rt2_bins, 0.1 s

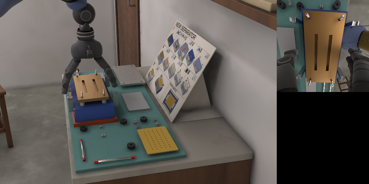R 618 20 106, 0 -1 -100, -100 -4 0, 152, tips 0 -92 176, 15 91 178, -15 91 178. Base. Camera 577 -1286 650, 15 90 -41, 98 -18 -2

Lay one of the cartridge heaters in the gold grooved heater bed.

0 127 125 134 128 128 128 0 128 134 128 128 122 128 128 123 128 128 128 128
